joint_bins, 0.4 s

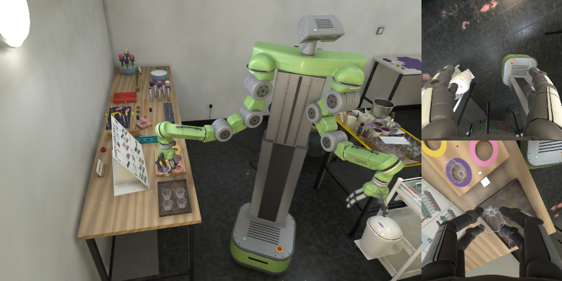R joints 54 6 50 51 50 -135 -88, 367 -586 129, 0 -1 -100, 9 100 -1, 27, tips 19 -21 147, 18 21 147, -18 22 146, -18 -22 146. L joints 36 -41 91 64 62 -150 116, 353 394 188, 0 0 -100, 0 -100 0, 126, tips 18 74 147, 18 -74 147, -18 -74 147, -18 74 147. Torso joints 823. Base. Camera 1355 -56 1122, -78 -23 -58, -31 95 4

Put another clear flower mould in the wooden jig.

160 84 157 152 140 111 129 24 128 128 128 128 128 128 128 128 128 128 128 128 128 129 128 127 128 128 128 255 128 128 128 128 128 128 128 128 128 128 128 128 128 128 128 128
